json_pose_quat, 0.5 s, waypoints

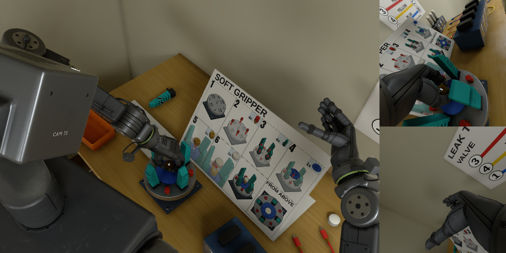R 515 -229 443, 18 97 17, 98 -15 -15, 81, tips 13 -10 103, 18 89 104, 3 90 105, -11 90 102, -24 88 86. L 414 76 113, -1 2 -100, -50 87 2, 19, tips 12 -24 104, 20 -54 105, 4 -57 105, -8 -34 53, -18 -33 48. Base. Camera -19 -284 998, 52 35 -78, 56 -83 0
{"right": {"position": [0.515, -0.229, 0.443], "rotation": [0.533, -0.523, -0.375, -0.550], "gripper": 0.081, "thumb": [0.013, -0.010, 0.103], "index": [0.018, 0.089, 0.104], "middle": [0.003, 0.090, 0.105], "ring": [-0.011, 0.090, 0.102], "little": [-0.024, 0.088, 0.086]}, "left": {"position": [0.414, 0.076, 0.113], "rotation": [0.005, 0.258, -0.966, -0.009], "gripper": 0.019, "thumb": [0.012, -0.024, 0.104], "index": [0.020, -0.054, 0.105], "middle": [0.004, -0.057, 0.105], "ring": [-0.008, -0.034, 0.053], "little": [-0.018, -0.033, 0.048]}, "base": [0.000, 0.000, 0.000]}

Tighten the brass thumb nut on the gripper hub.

{"right": {"position": [0.515, -0.230, 0.443], "rotation": [0.533, -0.522, -0.375, -0.550]}, "left": {"position": [0.417, 0.077, 0.115], "rotation": [0.006, 0.092, -0.996, -0.001], "gripper": 0.004, "thumb": [0.015, -0.042, 0.098], "index": [0.019, -0.047, 0.103], "middle": [0.005, -0.045, 0.101], "ring": [-0.008, -0.034, 0.050], "little": [-0.017, -0.033, 0.045]}}
